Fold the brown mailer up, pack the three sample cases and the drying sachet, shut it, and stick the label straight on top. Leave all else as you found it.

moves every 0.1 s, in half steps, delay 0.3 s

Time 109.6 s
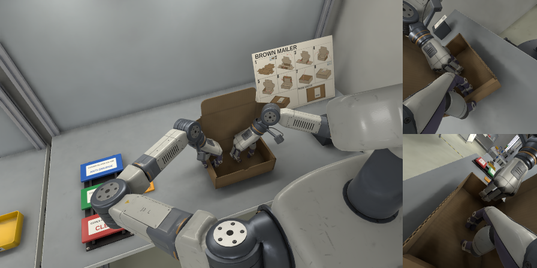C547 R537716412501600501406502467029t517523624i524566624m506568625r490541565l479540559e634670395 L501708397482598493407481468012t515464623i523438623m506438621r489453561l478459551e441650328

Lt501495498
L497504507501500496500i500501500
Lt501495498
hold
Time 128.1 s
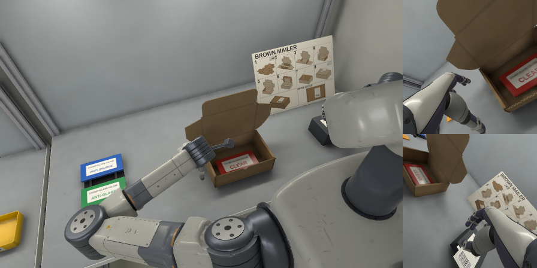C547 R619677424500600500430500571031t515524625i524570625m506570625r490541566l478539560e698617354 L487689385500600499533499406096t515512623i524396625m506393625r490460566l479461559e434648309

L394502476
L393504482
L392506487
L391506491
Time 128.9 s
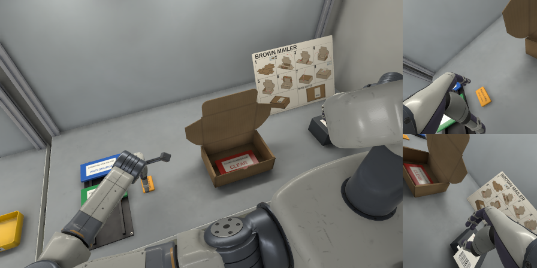C547 R619677424500600500430500571031t515524625i524570625m506570625r490541566l478539560e698617354 L440690375500600499533499406096t515512623i524396625m506393625r490460566l479461559e429629273

L392508495
L394518494
L406534495
L441556495
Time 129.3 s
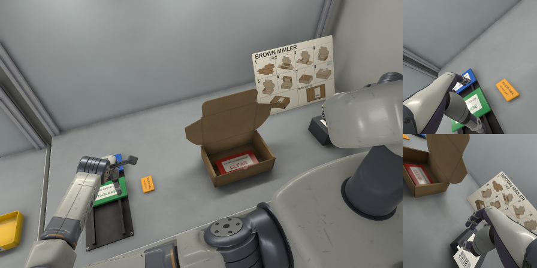C547 R619677424500600500430500571031t515524625i524570625m506570625r490541566l478539560e698617354 L416691374500600499533499406096t515512623i524396625m506393625r490460566l479461559e429627270

L479566497
L496546499
L500516500
hold
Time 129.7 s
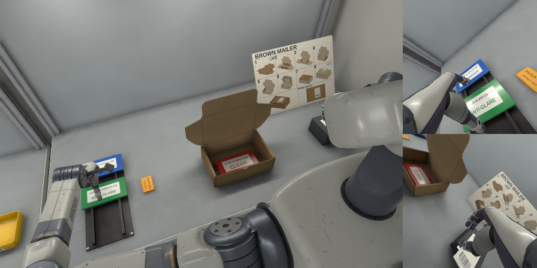C547 R619677424500600500430500571031t515524625i524570625m506570625r490541566l478539560e698618354 L400700373501600499533499406096t515512623i524396625m506393625r490460566l479461559e429631274

hold
hold
L500500500
L500508500e499492502
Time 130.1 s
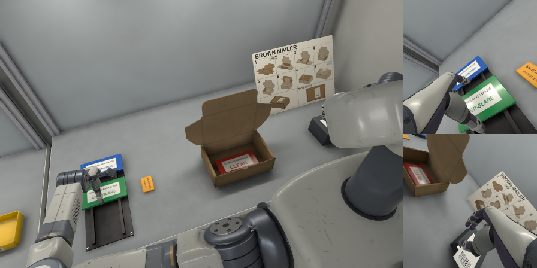C547 R619677424500600500430500571031t515524625i524570625m506570625r490541566l478539560e698618354 L400704373500600499533499406096t515512623i524396625m506393625r490460566l479461559e429633275

L502524500e499502506
L502532500e501510504
L501536498e500512508
L500524500e499506506
L500510500
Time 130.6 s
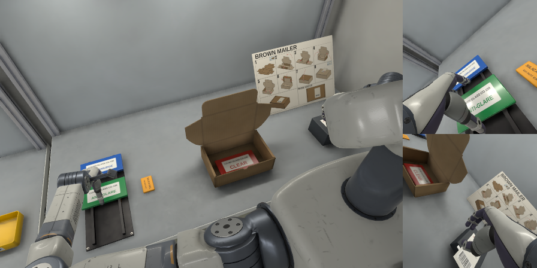C547 R619677424500600500430500571031t515524625i524570625m506570625r490541566l478539560e698618354 L400705373500600499533499406096t515512623i524396625m506393625r490460566l479461559e429632276

L500502500
hold
hold
Lt500489501i500512500m500512500
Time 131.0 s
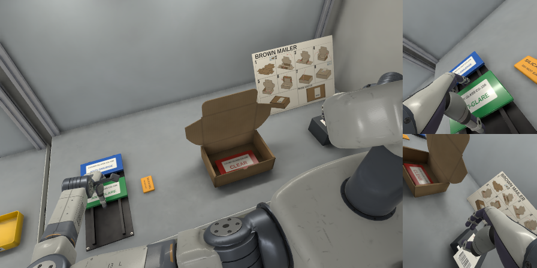C547 R619677424500600500430500571031t515524625i524570625m506570625r490541566l478539560e698618354 L400712373500600499533499406096t515512623i524396625m506393625r490460566l479461559e429634277

hold
Lt500487501i500511500m500511500
Lt500497501i500497500m500498500
Lt500490502i499501501m500500501r500499498l500500498
Lt501484502i499506502m500505500r500500497
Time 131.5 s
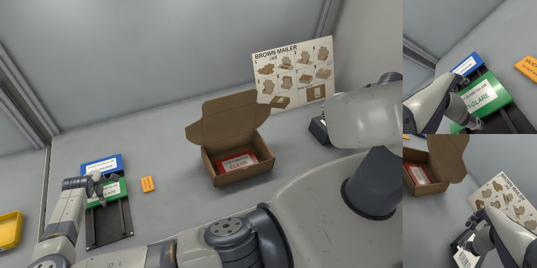C547 R619677424500600500430500571031t515524625i524570625m506570625r490541566l478539560e698618354 L400712373500600499533499406086t515505624i524405626m506403625r490460566l479461559e429634277

Lt501484502i499509502m500508500r500500497l501500497
Lt501484501i499511501m500510499r500500497
Lr500500497l501499498
Lm500509500r500500497l500500498
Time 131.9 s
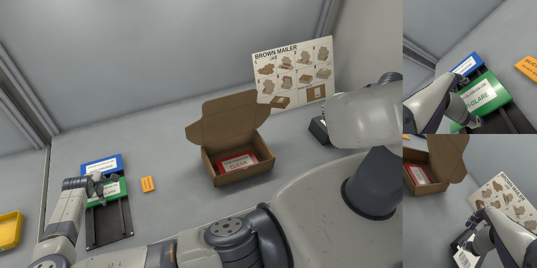C547 R619677424500600500430500571031t515524625i524570625m506570625r490541566l478539560e698618354 L400712373500600499533499406084t515501625i524402625m506402626r490460564l479460558e429634277

Lm500508500r500500497l500500498
hold
Lt500483501m500507500r500499497l500499498
hold
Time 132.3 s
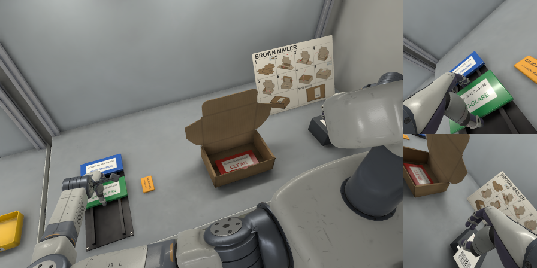C547 R619677424500600500430500571031t515524625i524570625m506570625r490541566l478539560e698618354 L400712373500600499533499406083t515502625i523404626m506404625r490460561l479460555e429634277

L500488500
L500470500r500499498l500499498
L500446500
L500424500
L517414502r499498499
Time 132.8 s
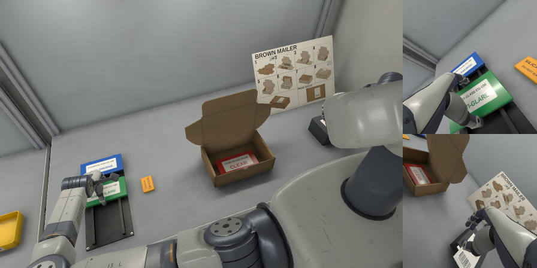C547 R619677424500600500430500571031t515524625i524570625m506570625r490541566l478539560e698618354 L400710373500600499533499406083t515502625i523404625m506404625r490459558l478459552e429634277

L542420502
L569442504
L590472506
L600492505
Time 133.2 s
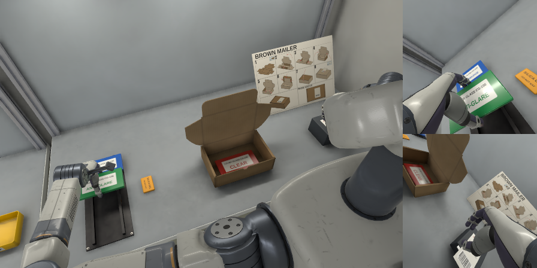C547 R619677424500600500430500571031t515524625i524570625m506570625r490541566l478539560e698618354 L403694374500600499533499406083t515502625i523404625m506404625r490458556l478458551e429629273

L606498506
L604500506
L604500506
L604500506
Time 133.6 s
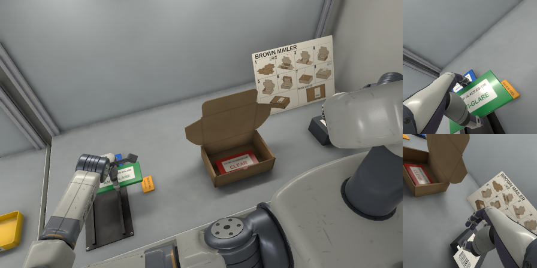C547 R619677424500600500430500571031t515524625i524570625m506570625r490541566l478539560e698618354 L422688374500600499533499406083t515502625i523404625m506404625r490457556l478458551e429627270

L605500508
L603502511
L602500513e496530554
L603500519e498534568
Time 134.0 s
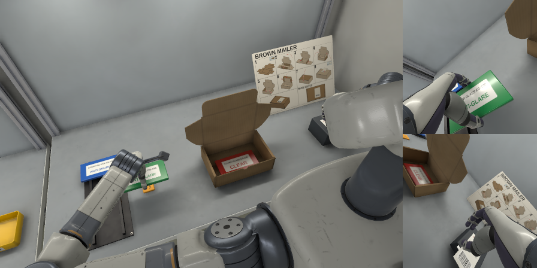C547 R619677424500600500430500571031t515524625i524570625m506570625r490541566l478539560e698618354 L445688375500600499533499406083t515502625i523404625m506404625r490457556l478458551e429629273

L600500524
L601502527
L600500532
L597500535
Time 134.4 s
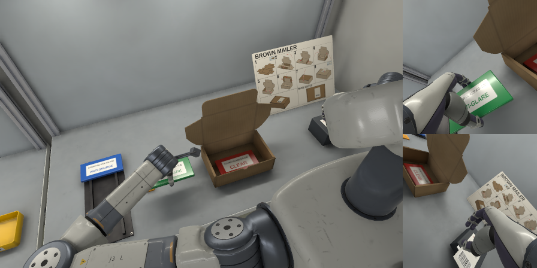C547 R619677424500600500430500571031t515524625i524570625m506570625r490541566l478539560e698618354 L468688379500600499533499406083t515502625i523404625m506404625r490457556l478458551e428636284

L597500535e536540609
L599500536e545536611
L599500536e554534606
L599500534e563530600
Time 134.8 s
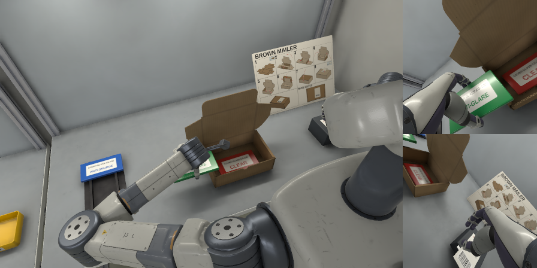C547 R619677424500600500430500571031t515524625i524570625m506570625r490541566l478539560e698618354 L489689385500600499533499406083t515502625i523404625m506404625r490457556l478458551e432647306

L599500534e570526596
L597500537e575520591
L597502537e579516584
L579512537e568514562
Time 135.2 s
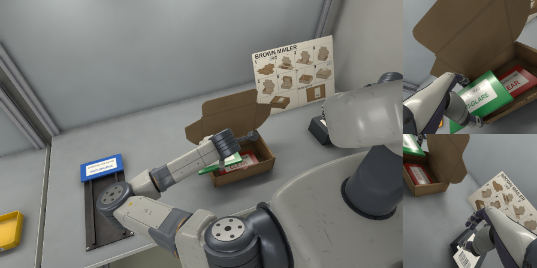C547 R619677424500600500430500571031t515524625i524570625m506570625r490541566l478539560e698618354 L511689393500600499533499406083t515502625i523404625m506404625r490457556l478458551e444654329

L544530537
L516534531
hold
L499504502
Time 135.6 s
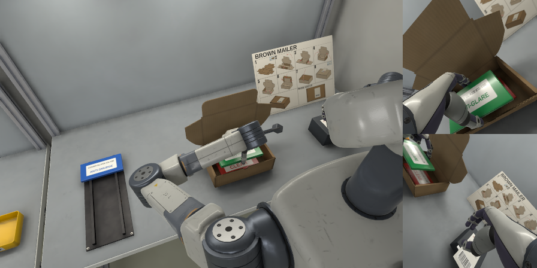C547 R619677424500600500430500571031t515524625i524570625m506570625r490541566l478539560e698618354 L529691401500600499533499406083t515502625i523404625m506404625r490457556l478458551e460658346

hold
hold
hold
L495526512
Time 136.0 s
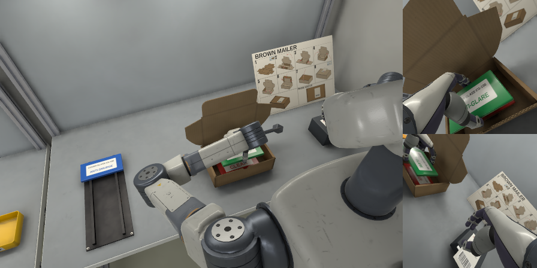C547 R619677424500600500430500571031t515524625i524570625m506570625r490541566l478539560e698618354 L530694404500600499533499406083t515502625i523404625m506404625r490457556l478458551e463660347

L491554521
L493570514
L497570505t501484501i500510501e501522485
L500556500
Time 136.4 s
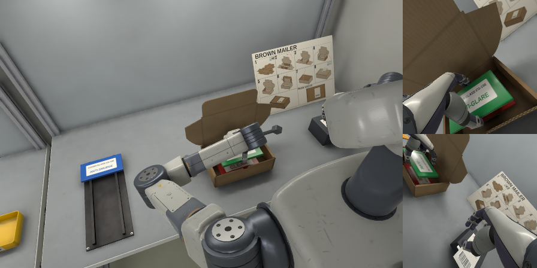C547 R619677424500600500430500571031t515524625i524570625m506570625r490541566l478539560e698618354 L529698405500600499533499406083t515502625i523404625m506404625r490457556l478458551e463661347

L500538500
L500518500
hold
hold
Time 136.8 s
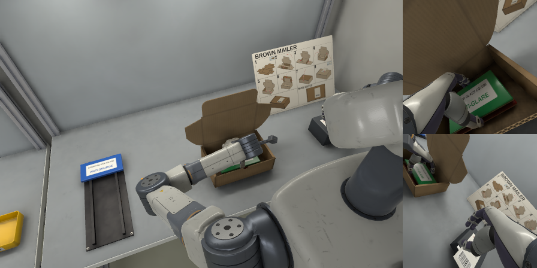C547 R619677424500600500430500571031t515524625i524570625m506570625r490541566l478539560e698618354 L529712407500600499533499406083t515502625i524404626m506404625r490457556l478458551e463666344

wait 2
Lt500492501i500505501m500504500
Lt499500500i500501500m500501500
Lt500502500i500498500m500498500
Lt500504500i500496500m500495500
Lt501507499i500490499m500490500r500501502l500501501
Lt500507499r501503503l501503503
Lm500495500r500502506l500501504
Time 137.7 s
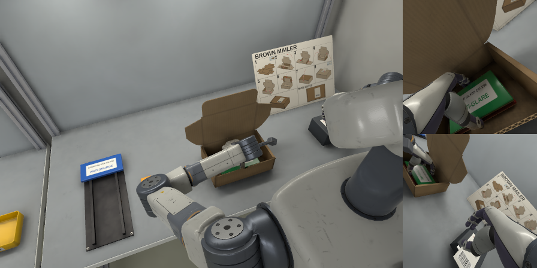C547 R619677424500600500430500571031t515524625i524570625m506570625r490541566l478539560e698618354 L529713407500600499533499406086t515505624i524404625m506403625r490457556l478458551e464667343

Lr500501504l501501503
Ll500499504
Lr500500502l501501504
L500484500r500500502l501501504
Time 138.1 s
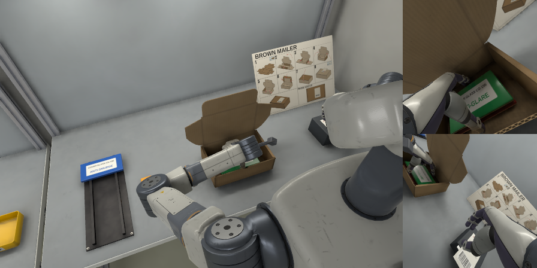C547 R619677424500600500430500571031t515524625i524570625m506570625r490541566l478539560e698618354 L529713407500600499533499406096t515512623i524394624m506394625r490460560l478460554e464667343

L500454500r500500502
L503428495r500500502
L507416484r500500502e494466520
L495416470r500500502
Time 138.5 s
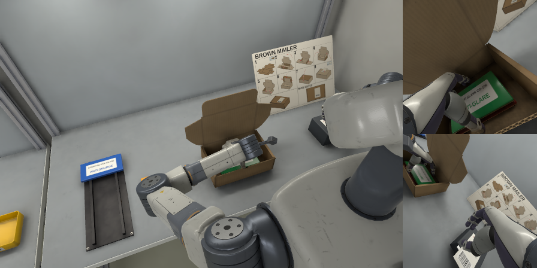C547 R619677424500600500430500571031t515524625i524570625m506570625r490541566l478539560e698618354 L529710407500600499533499406096t515512623i524394624m506393626r490460563l479461559e464666343

L469428458
L438452455
L414480459
L401496464e422476416
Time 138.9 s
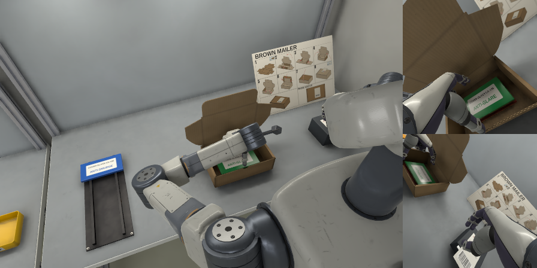C547 R619677424500600500430500571031t515524625i524570625m506570625r490541566l478539560e698618354 L528693402500600499533499406096t515512623i524394624m506393626r490460565l479461559e462660346

L397500465e424470405
L399500464e433470399
L399500462e440466393
L399500464
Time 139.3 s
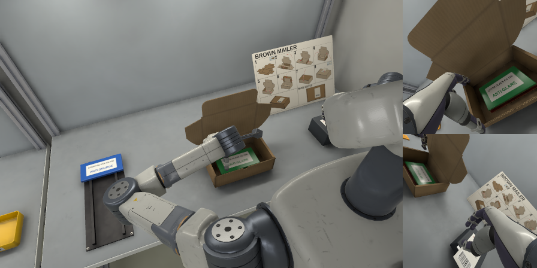C547 R619677424500600500430500571031t515524625i524570625m506570625r490541566l478539560e698618354 L512689394500600499533499406096t515512623i524394624m506393626r490460566l479461559e447655333

L397500465
L398500467
L398500471
L395500480
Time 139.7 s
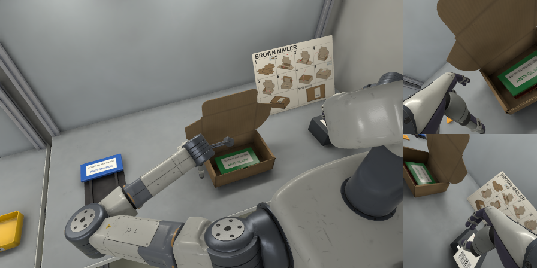C547 R619677424500600500430500571031t515524625i524570625m506570625r490541566l478539560e698618354 L487689386500600499533499406096t515512623i524394624m506393626r490460566l479461559e434648310

L391502491
L394504504
L395504517
L395504525
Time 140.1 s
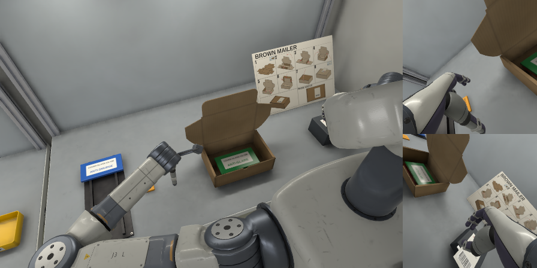C547 R619677424500600500430500571031t515524625i524570625m506570625r490541566l478539560e698618354 L464689381500600499533499406096t515512623i524394624m506393625r490460566l479461559e428638288

L396506531
L399506534e498496517
L400504536e498500527
L399504534
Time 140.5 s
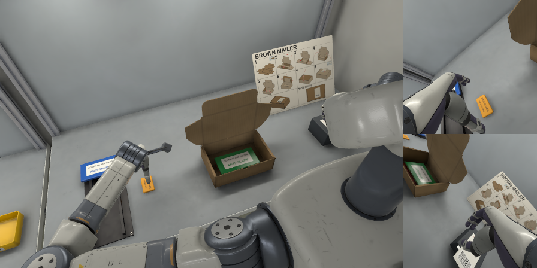C547 R619677424500600500430500571031t515524625i524570625m506570625r490541566l478539560e698618354 L444689384500600499533499406096t515512623i524394624m506393625r490460566l479461559e428634281

L401508534
L397506535
L397504535
L401512534
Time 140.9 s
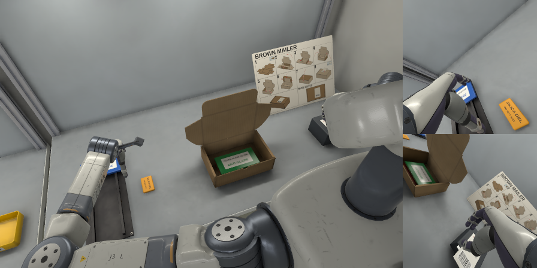C547 R619677424500600500430500571031t515524625i524570625m506570625r490541566l478539560e698618354 L419691392500600499533499406096t515512623i524394624m506393626r490460566l479461559e428635286

L406526530
L427544523
L463564511
L490560502
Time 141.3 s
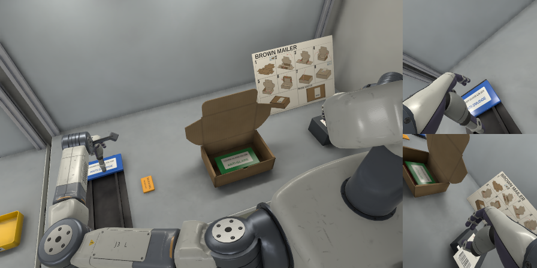C547 R619677424500600500430500571031t515524625i524570625m506570625r490541566l478539560e698618354 L397693400501600499533499406096t515512623i524394624m506393626r490460566l479461559e429639298

L500530500
hold
hold
hold
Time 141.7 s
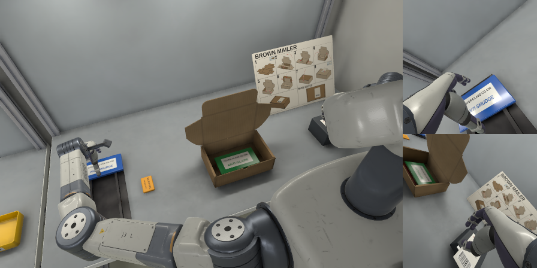C547 R619677424500600500430500571031t515524625i524570625m506570625r490541566l478539560e698618354 L390704402500600499533499406096t515512623i524394624m506393626r490460566l479461559e432644307

hold
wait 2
L500516500
L502532501500498500500
L502538501
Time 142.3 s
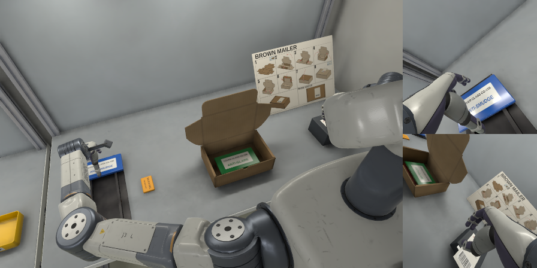C547 R619677424500600500430500571031t515524625i524570625m506570625r490541566l478539560e698618354 L390704402500600499533499406096t515512623i524394624m506393626r490460566l479461559e432645307

L500530500
L500516498
hold
hold
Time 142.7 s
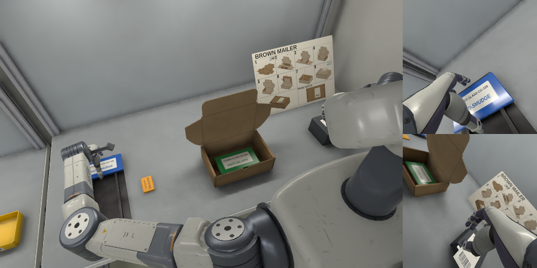C547 R619677424500600500430500571031t515524625i524570625m506570625r490541566l478539560e698618354 L390710403500600499534499406096t515512623i524394624m506393626r490460566l479461559e433647308

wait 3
L500500500t500486502i500513502m500510500
Lt500484502i500516502m500512500
Lt500487501m500511500
Lt500499500i499499500m500499500
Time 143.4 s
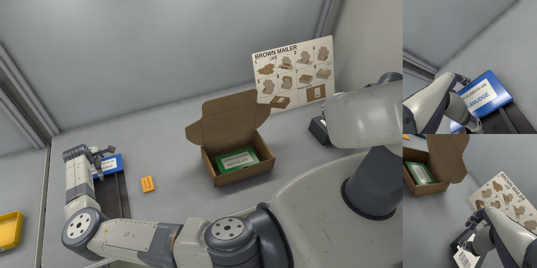C547 R619677424500600500430500571031t515524625i524570625m506570625r490541566l478539560e698618354 L390712402500600499534499406096t515512623i524394624m506393626r490460566l479461559e433648308

Lt501492502i499501501m500500501r500500499l500499499
Lt501484502i499505501m500503500r500500497l501500497
Lt501483502i499509502m500508500
Lt500484501i499510501m500509500r500500497l501500497
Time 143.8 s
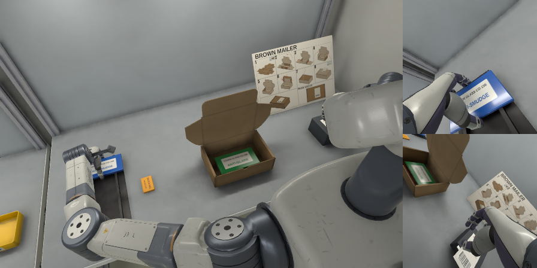C547 R619677424500600500430500571031t515524625i524570625m506570625r490541566l478539560e698618354 L390712402500600499534499406085t515504624i524404625m506403625r490460566l479461559e433648308

Lr500500497l501500497
Li500510501
Lr500500497l500500498
hold
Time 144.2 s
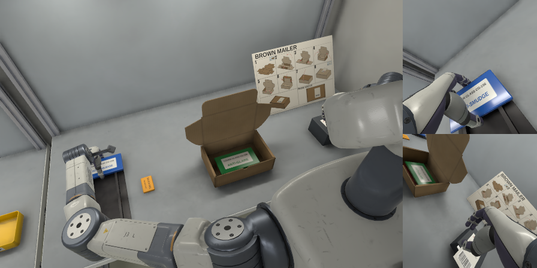C547 R619677424500600500430500571031t515524625i524570625m506570625r490541566l478539560e698618354 L390712402500600499534499406083t515501625i524403626m506402626r490460563l479461556e433648308

Lr500499497l500499498
hold
L500494500
L500476500r499499499l500499499
L500450502
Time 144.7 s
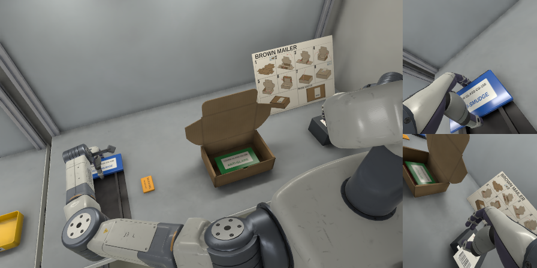C547 R619677424500600500430500571031t515524625i524570625m506570625r490541566l478539560e698618354 L390712402500600499534499406083t515501625i524403626m506403626r490460558l479460553e433648308

L500426502e489466488
L512414497r500499499l500499499
L536416487
L561436479
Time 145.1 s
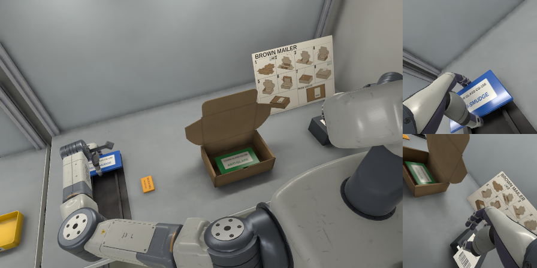C547 R619677424500600500430500571031t515524625i524570625m506570625r490541566l478539560e698618354 L390705403500600499534499406083t515501625i524403626m506403626r490459557l478459552e432646307

L582466472
L595490467
L601500466
L601498466
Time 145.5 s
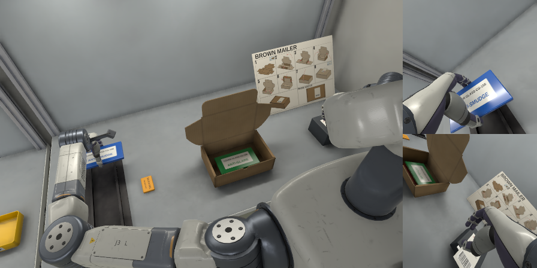C547 R619677424500600500430500571031t515524625i524570625m506570625r490541566l478539560e698618354 L399689399500600499534500406083t515501625i524403626m506403626r490458556l478458551e429638299

L599500466
L601500466500502498500
L599500468
L601500468
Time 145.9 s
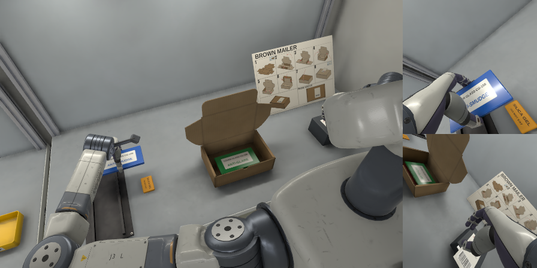C547 R619677424500600500430500571031t515524625i524570625m506570625r490541566l478539560e698618354 L418688393499600499534500406083t515501625i524403626m506403626r490458556l478458551e428635287

L601500468
L600500472e498496500
L600500480e501508520
L603498492e501522539
